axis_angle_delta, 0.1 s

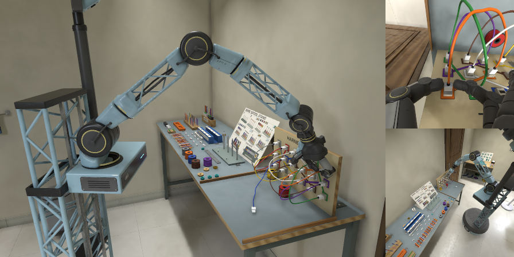R 937 119 187, 39 23 -89, -45 89 3, 19, tips 0 -24 157, 30 126 155, 0 17 160, -30 126 155. Base. Camera 554 -997 719, -12 95 -29, 99 11 -4

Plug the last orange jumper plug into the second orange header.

position: -0.9 -0.3 -0.1; rotation: -0.01 0.01 -1.00 0.5; gripper: 2.2; thumb: 0.0 -0.1 0.0; index: 0.0 0.0 0.0; middle: 0.0 0.3 0.0; ring: 0.0 0.0 0.0
base: 0.0 0.0 0.0
